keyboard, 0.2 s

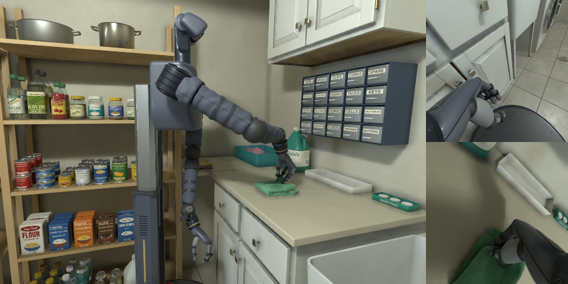R 331 337 1160, -33 94 -11, 89 35 29, 0, tips 14 36 126, 21 51 126, 3 50 126, -12 47 122, -28 49 109. L -52 674 1019, -17 93 -33, -96 -7 27, 25, tips 15 -27 124, 21 -67 125, 4 -67 125, -12 -67 122, -28 -69 109. Base. Camera 1286, 0 13 99, 100 -1 0

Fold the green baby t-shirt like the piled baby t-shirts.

-
